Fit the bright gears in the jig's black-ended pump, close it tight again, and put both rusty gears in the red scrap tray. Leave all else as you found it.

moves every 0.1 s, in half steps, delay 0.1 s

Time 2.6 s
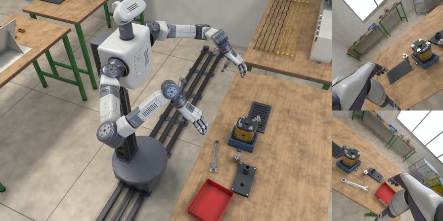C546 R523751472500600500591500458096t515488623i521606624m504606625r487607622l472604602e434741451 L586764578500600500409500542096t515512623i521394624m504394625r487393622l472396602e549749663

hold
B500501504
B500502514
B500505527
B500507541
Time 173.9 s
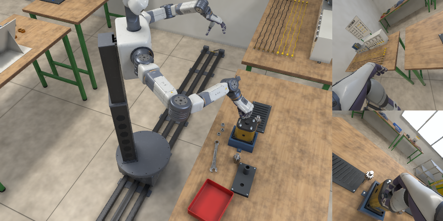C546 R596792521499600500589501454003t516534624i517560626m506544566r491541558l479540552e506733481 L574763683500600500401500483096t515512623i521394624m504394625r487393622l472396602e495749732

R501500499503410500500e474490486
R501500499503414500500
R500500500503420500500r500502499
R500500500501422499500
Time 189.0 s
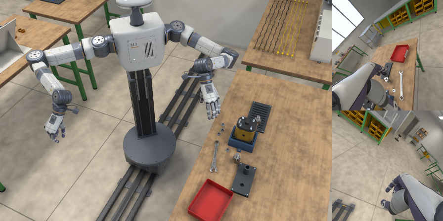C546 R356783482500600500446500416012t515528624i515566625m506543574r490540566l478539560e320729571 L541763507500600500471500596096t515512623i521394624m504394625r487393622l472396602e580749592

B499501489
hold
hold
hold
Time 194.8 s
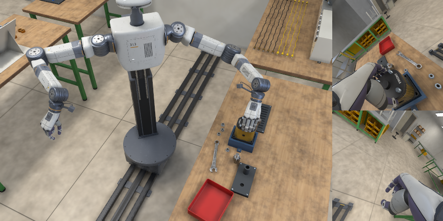C546 R351784486500600500443500418012t515528624i515566625m506543574r490540566l478539560e319730576 L599797512500600501541499591075t516497625i520407626m503406625r487406622l473409609e587754610

L500436500
L505430509
L524442538
L544472571500500500500t501448487r501508500
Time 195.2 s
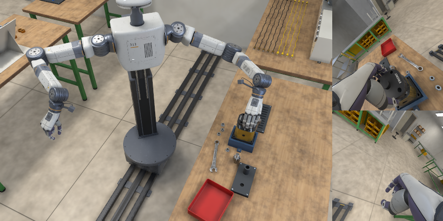C546 R351783486500600500443500418012t515528624i515566625m506543574r490540566l478539560e319729576 L599788512500600500541500591075t516496625i520406626m503406625r487406622l473409609e588751610

L557496594t500450489i500528499m501515499
L558504599t500452490i500527499
L558506599t500453490m501514499
L557506594t500454491i500526499r501507500e511466571
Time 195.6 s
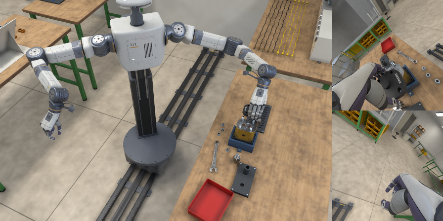C546 R352783486500600500443500418012t515528624i515566625m506543574r490540566l478539560e319729576 L609786528500600500541500591076t516497625i521406626m504406625r487406622l473409609e591748623

L557508594e507462570
L557506594t500454491e505460561
L558506596t501449488i500529499m501516499r501508501
L558508599t501448488
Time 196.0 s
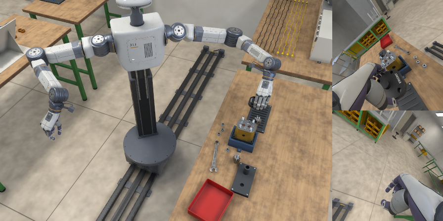C546 R351784486500600500443500418012t515528624i515566625m506543574r490540566l478539560e319730576 L619789544500600499541501591076t516497625i521406626m504406625r488406621l473409609e592741637

L555512596t501449488
L556520593t501450489i499528499r500508500
L548540581
L540562567t502452490i499527499m500516499r500507500
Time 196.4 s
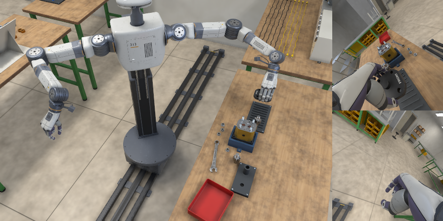C546 R351783486500600500443500418012t515528624i515566625m506543574r490540566l478539560e319729576 L633793565500600499541501591075t515496625i522406626m505406625r488405622l473409609e592734646

L525586545
L512596522
L501600507
L499590501
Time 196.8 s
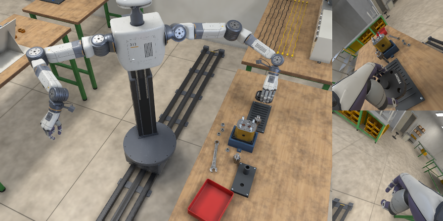C546 R351783486500600500443500418012t515528624i515566625m506543574r490540566l478539560e319729576 L639809575499600499541501591076t515496625i521406626m504406626r488405622l473409609e592738645

L497572500
L497554500
L497538500
L497528500
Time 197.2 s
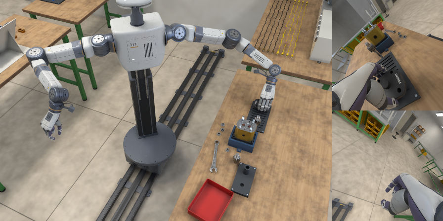C546 R351784486500600500443500418012t515528624i515566625m506543574r490540566l478539560e319729576 L639825575499600500541501591076t515496625i521406626m504406626r488405622l473409609e591749640

L497512500
L497504500t502463495i499521500m500512499r500506500
Lt500487500i500507501m500504500r500502500
L499502501t500501500i500499500m500499500r500499500l500499500
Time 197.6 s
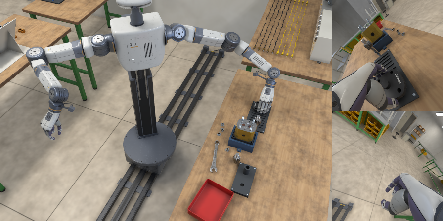C546 R351783486500600500443500418012t515528624i515566625m506543574r490540566l478539560e319729576 L639830575500600499541500591076t515496625i521406626m504406626r488405622l473409609e590752638

Lt500503500i500497500m500497500r500497500l500497499
Lt500504499i500495500m500495500r500495500l500495498
Lt501517497i500493500m500489500r500492500l500492496
Lt501513499i500492499m500491500r500493500l500492496
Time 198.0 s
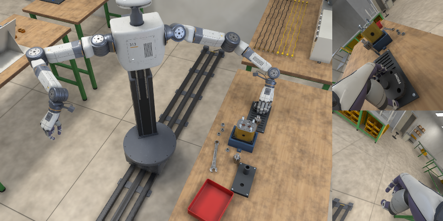C546 R351784486500600500443500418012t515528624i515566625m506543574r490540566l478539560e319729576 L639830575500600499541501591083t514500624i521402626m504402626r487402622l473407608e590753638

Lt500506500m500496500r500496500l499492496
Lt500498501i499500500m500502500r500499500
Li500501500
hold
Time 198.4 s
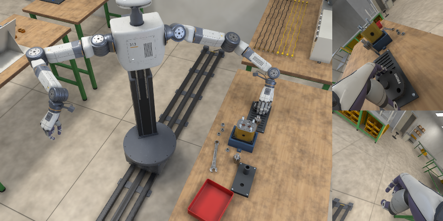C546 R351784486500600500443500418012t515528624i515566625m506543574r490540566l478539560e319729576 L639830575500600500541500591096t515512623i521396625m504395626r487395622l472400604e590753638

hold
L499478499t500499500
L499452496i500496498
L492420486
